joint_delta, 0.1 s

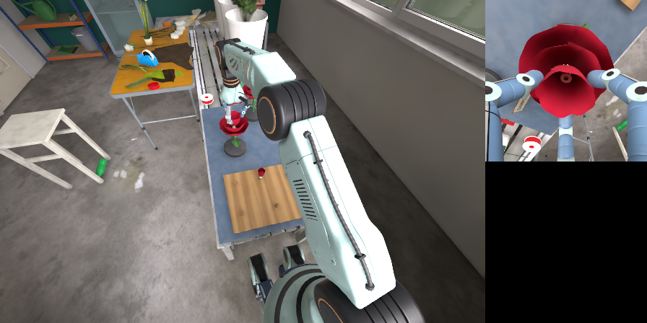R joints -9 46 46 -2 78 -82, 632 102 236, 0 0 -100, -2 100 0, 55, tips 0 -37 146, 31 17 146, -30 17 147. Torso joints 196. Base. Camera 47 194 741, 56 -13 -82, -22 -97 0

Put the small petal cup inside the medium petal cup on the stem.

R500504513500483500496t500501499i498499499m502499499
